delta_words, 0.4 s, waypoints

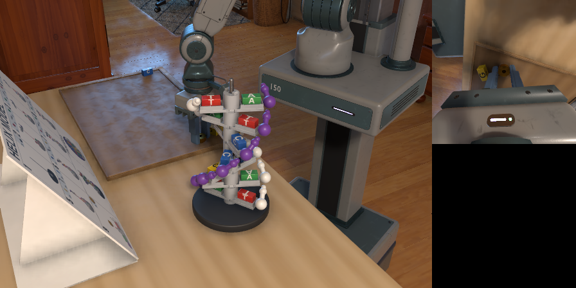R -43 573 942, 0 100 0, -63 0 -77, 25. Camera 598, -1 54 84, 100 1 0

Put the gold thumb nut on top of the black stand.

R right 4 up 57 near 13 ccw 6 close 25
